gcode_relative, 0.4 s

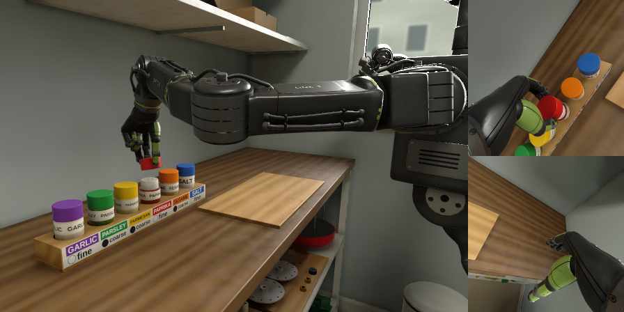R 453 -368 256, 0 -1 -100, 100 0 0, 96, tips 15 -12 123, 21 106 124, 4 106 125, -13 107 122, -28 104 102. L 577 397 151, -19 1 -98, -98 10 19, 41, tips 15 -18 124, 24 -75 125, 5 -74 125, -11 -43 56, -22 -42 51. Base. Camera -132 811 333, 69 -69 -21, -70 -71 2

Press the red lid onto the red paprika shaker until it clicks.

T1 G91 G1 X0.1 Y0.4 Z0.1
T2 G91 G1 X0.2 Y6.7 Z-11.6 A0.0 B0.0 C0.0 S26.0
T2 M100 (thumb) -1.3 0.6 0.9
